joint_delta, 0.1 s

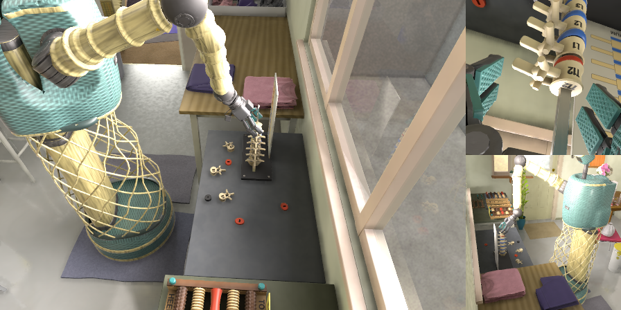R joints 123 24 19 118 36 44 -44, 764 -245 300, 62 -15 -77, 23 97 0, 94. Torso joints 814. Base. Camera 462 -1223 1171, 13 68 -72, 98 -19 0

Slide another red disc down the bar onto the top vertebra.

R539506500544518512494500 B500500500
